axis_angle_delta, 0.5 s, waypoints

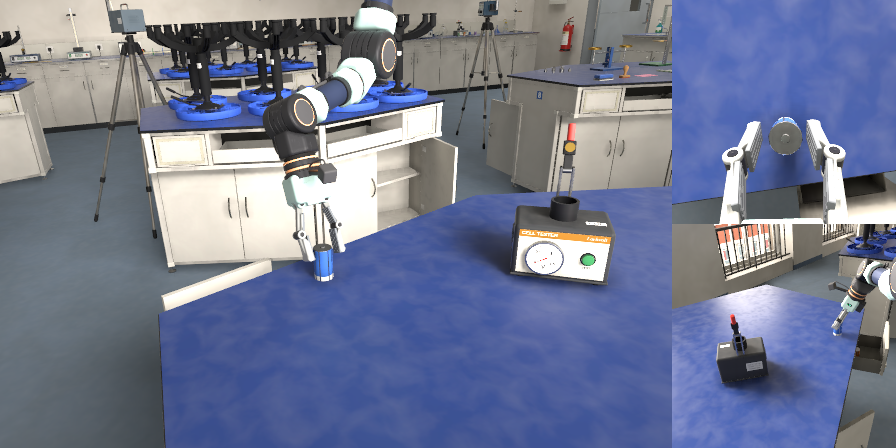R 423 -204 237, 37 18 -91, 45 -90 0, 48. Base. Camera 1201 -230 608, -92 6 -39, 8 100 -4

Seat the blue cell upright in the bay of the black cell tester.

position: 0.0 0.0 0.0; rotation: -0.71 0.62 0.34 0.1; gripper: 1.9
base: 0.0 0.0 0.0
